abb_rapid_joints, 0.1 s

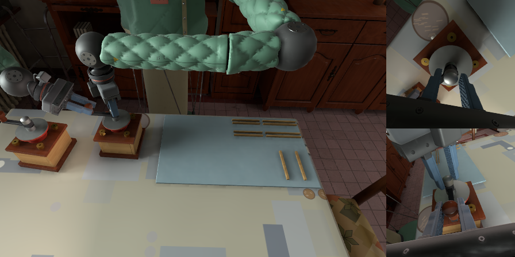R joints 12 104 -46 136 -7 26 67, 465 -344 182, 28 86 -43, 95 -31 -1, 24. L joints 87 1 -94 110 85 -87 36, 490 -271 185, 0 0 -100, 96 28 0, 32. Torso joints 662. Base. Camera 1078 -176 716, -63 19 -75, 26 97 3
T_ROB_R: MoveAbsJ [11.8,103.7,-45.9,135.7,-6.9,25.6,67.4], vmax, fine, tool0;
T_ROB_R: g_MoveTo 24.4;
T_ROB_L: MoveAbsJ [87.1,1.3,-93.7,110.4,85.4,-87.4,35.8], vmax, fine, tool0;
T_ROB_L: g_MoveTo 31.8;
Set_torso [662.4];
Set_base [0.0,0.0,0.0];

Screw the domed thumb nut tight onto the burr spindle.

T_ROB_R: MoveAbsJ [12.7,105.1,-45.4,136.4,-6.0,26.1,68.0], vmax, fine, tool0;
T_ROB_R: g_MoveTo 19.5;
T_ROB_L: MoveAbsJ [87.7,1.3,-92.6,110.6,86.4,-88.3,62.4], vmax, fine, tool0;
Set_torso [646.5];
